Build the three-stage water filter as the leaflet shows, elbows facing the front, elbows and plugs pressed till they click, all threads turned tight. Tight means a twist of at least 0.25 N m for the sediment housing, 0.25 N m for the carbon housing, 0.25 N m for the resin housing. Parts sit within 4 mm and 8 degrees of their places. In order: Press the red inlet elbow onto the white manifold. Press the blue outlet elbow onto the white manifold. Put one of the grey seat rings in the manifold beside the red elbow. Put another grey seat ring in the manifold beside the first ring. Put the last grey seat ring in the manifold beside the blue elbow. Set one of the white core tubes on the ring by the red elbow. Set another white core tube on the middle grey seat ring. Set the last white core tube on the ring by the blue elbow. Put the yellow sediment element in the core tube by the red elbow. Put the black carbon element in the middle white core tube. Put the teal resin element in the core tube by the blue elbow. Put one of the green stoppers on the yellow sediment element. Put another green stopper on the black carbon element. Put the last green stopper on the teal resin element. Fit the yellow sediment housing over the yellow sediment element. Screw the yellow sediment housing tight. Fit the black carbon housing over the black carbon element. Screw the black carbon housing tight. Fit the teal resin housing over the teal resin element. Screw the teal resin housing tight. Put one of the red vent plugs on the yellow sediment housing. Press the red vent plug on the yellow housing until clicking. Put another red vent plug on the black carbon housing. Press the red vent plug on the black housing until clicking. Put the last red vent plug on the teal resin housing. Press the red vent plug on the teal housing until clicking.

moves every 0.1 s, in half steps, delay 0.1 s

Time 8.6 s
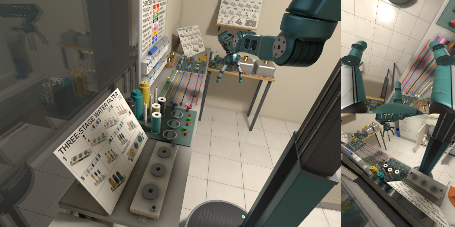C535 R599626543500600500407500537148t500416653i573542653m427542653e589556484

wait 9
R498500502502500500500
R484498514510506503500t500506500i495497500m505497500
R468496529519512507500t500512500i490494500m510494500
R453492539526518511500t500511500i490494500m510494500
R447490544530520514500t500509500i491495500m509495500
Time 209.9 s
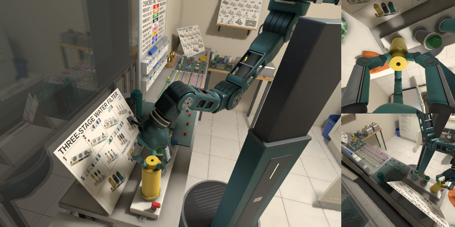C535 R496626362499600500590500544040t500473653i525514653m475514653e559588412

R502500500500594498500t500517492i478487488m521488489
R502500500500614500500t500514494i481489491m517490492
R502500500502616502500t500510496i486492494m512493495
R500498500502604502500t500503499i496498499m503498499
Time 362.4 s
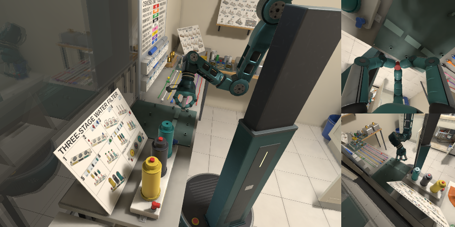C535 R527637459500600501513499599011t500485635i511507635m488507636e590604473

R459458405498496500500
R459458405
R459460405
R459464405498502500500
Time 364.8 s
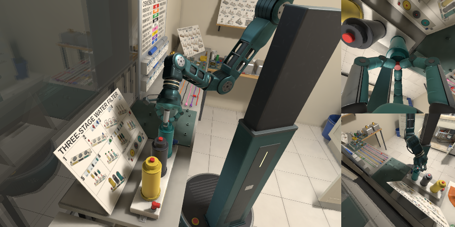C535 R507626413500600500514500599011t500485635i511507635m488507635e565595455

Rt500506496i493494494m508494494
Rt500512492i486490487m515490487
R500502500t500517487i479486479m521486479
R500508500i479486480m521486479
R500512500i480487481m521486480
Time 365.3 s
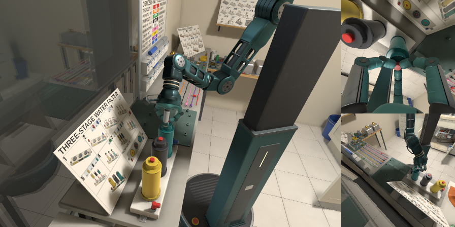C535 R507626413500600500514500599010t500486635i511506634m489506635e565595455

R500516500t500515489i481487483m520486482
R500520500i481487483m520486482
R500526500t500516489i481487483m521486481
R500528502i480487483m521486481
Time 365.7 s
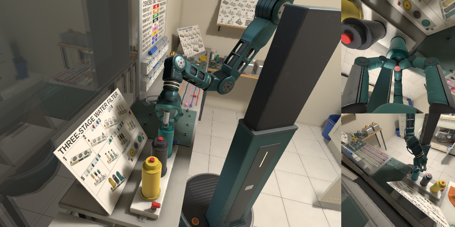C535 R507628413500600500514500599009t500486634i510506633m489506634e565595456

R500532502t500517488i478487480m523487480
R500536502t500518487i477487478m524486478
R500536502t500518486i476486477m525486477
Rt500520485i475485475m526485475
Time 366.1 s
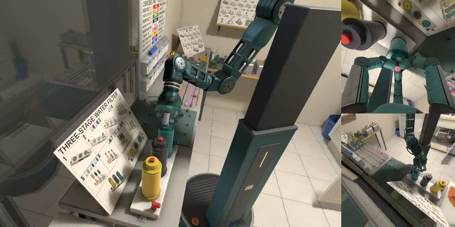C535 R507629413499600499514501599008t500487633i510506632m489506632e566595456

R500526502t500521484i473485473m527484473
R500516502t500522484i473484472m528484472
R500508502
R500500502
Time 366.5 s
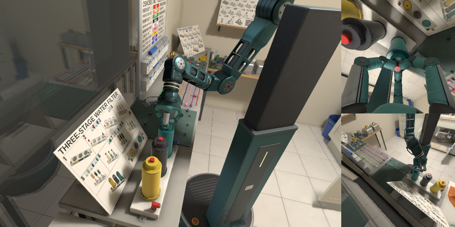C535 R507629413499600499514501599008t500487632i510506632m489506632e566595456

R500498502
Rt500520484i474485474m527485473
Rt500519485i476486476m525485475
Rt500518486i477487477m524486476
Rt500514490i482489484m519489484
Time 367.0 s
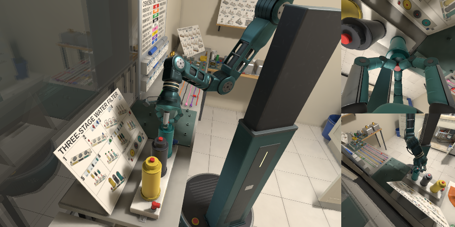C535 R507628413500600500514500599008t500486633i510506633m489506633e566595456

Rt500505497i493496496m508495496
Rt500499500i499500500m501500500
R500502500i500500499m500500499
Rt500499499i500500499m499500499
Rt500499499i501500499m499501499
Rt500495500i505503500m495503500
Rt500493502i508504502m494504502
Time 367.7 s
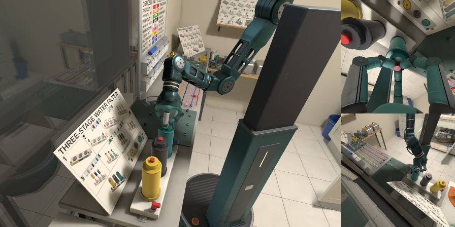C535 R507628413500600500514500599013t500484634i512507633m487508634e566595456

Rt500492503i508505503m493504503
Rt500493503i505503503m493504503
Rt500494503i504502503m494503503
R500496500
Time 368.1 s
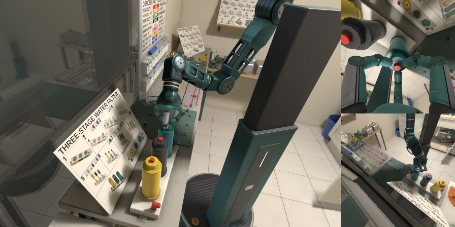C535 R507628413500600500514500599028t500477635i519511635m481511635e565595456

R500488500t500497503m497502503
R500476498t500502500i499500500m501500500
R500466500t500508497i493496496m508496496
R504468514t500512493i487493491m513492491
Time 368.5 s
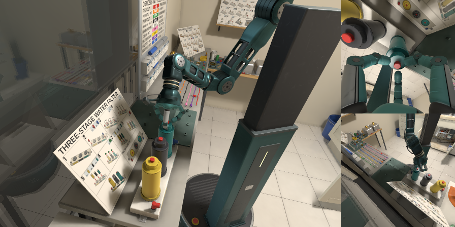C535 R507626413500600500514500599034t500474638i521512637m478513638e565595455

R506482529t500502499i498499499m502499499
R504498528t500497502i505503503m497502503
R502510518
R501518506
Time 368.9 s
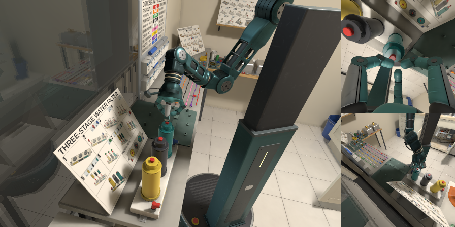C535 R508621417500600500514500599021t500480635i515509634m484509634e564595457

R500522502
R500520500
R500518500
R500520502
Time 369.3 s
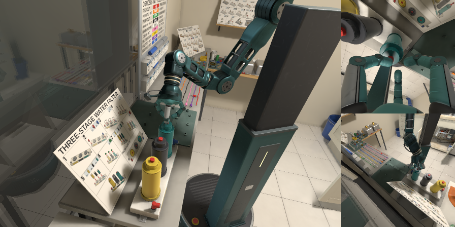C535 R508625418500600500514500599027t500478635i519511636m481511637e566596458

R503520504t500498503
R501516504
Rt500497505
hold
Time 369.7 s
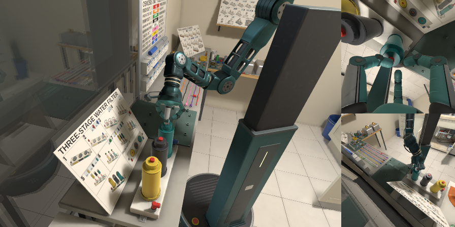C535 R508626418499600499514501599027t500479633i520511636m481511637e566596458

Rt500496506
Rt500496507
R501508504t500495507
R501500504t500495507
R501490504t500495507
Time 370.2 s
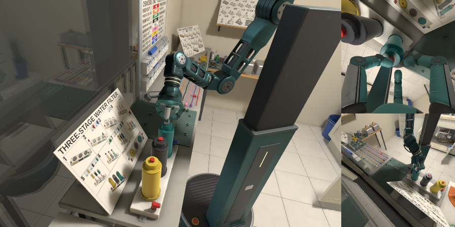C535 R508626418499600499514501599027t500479635i520511636m481511637e566596458

R502476502t500492505i502501500m497502500
R506460501502502500500t500486503i507504500m492505500
R512446502t500487502i511507505m488507505
R523442507t500493500
